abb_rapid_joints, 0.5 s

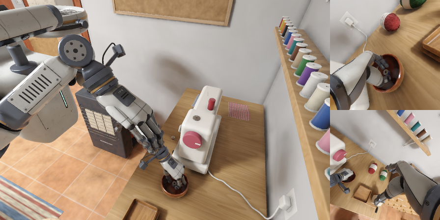R joints 109 24 -69 77 -110 99 -131, 529 -79 453, 0 0 -100, 100 0 0, 96, tips 15 -12 123, 21 106 124, 4 106 125, -13 107 122, -28 104 102. L joints 41 10 -42 61 17 -52 24, 592 65 24, 5 -2 -100, -98 18 -6, 24, tips 14 -28 124, 24 -66 125, 6 -68 125, -10 -43 57, -22 -41 52. Torso joints 582. Camera 703 -331 774, -29 72 -63, 92 39 2
T_ROB_R: MoveAbsJ [108.6,23.6,-68.8,77.5,-109.6,99.0,-130.9], vmax, fine, tool0;
T_ROB_R: g_MoveTo 96.0;
T_ROB_R: Set_thumb [14.9,-12.0,123.1];
T_ROB_R: Set_index [21.1,105.6,124.2];
T_ROB_R: Set_middle [3.9,106.3,125.3];
T_ROB_R: Set_ring [-12.6,106.7,121.6];
T_ROB_R: Set_little [-28.2,104.3,102.2];
T_ROB_L: MoveAbsJ [41.5,9.8,-41.7,60.5,17.3,-51.9,24.4], vmax, fine, tool0;
T_ROB_L: g_MoveTo 24.4;
T_ROB_L: Set_thumb [14.1,-27.8,123.9];
T_ROB_L: Set_index [23.6,-66.1,124.7];
T_ROB_L: Set_middle [5.9,-68.2,124.8];
T_ROB_L: Set_ring [-10.1,-42.5,56.7];
T_ROB_L: Set_little [-21.8,-41.2,51.6];
Set_torso [581.9];

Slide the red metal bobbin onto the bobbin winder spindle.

T_ROB_L: MoveAbsJ [41.8,11.0,-41.0,65.4,17.4,-56.6,25.2], vmax, fine, tool0;
T_ROB_L: g_MoveTo 30.7;
T_ROB_L: Set_thumb [14.5,-23.7,123.9];
T_ROB_L: Set_index [23.6,-69.8,125.8];
T_ROB_L: Set_middle [5.9,-69.7,124.7];
T_ROB_L: Set_ring [-10.0,-40.8,64.6];
T_ROB_L: Set_little [-21.3,-39.3,58.8];
